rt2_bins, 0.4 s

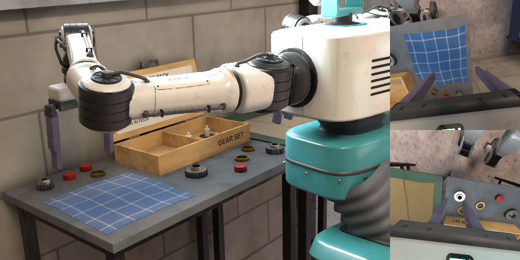R 376 -131 103, 17 3 -98, -18 98 0, 46. L 399 468 128, 8 1 -100, -18 98 0, 128. Base. Camera -669 920 486, 78 -56 -27, -59 -81 -5

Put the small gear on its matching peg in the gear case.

0 128 128 128 128 128 128 163 147 131 123 129 126 128 80 128 128 128
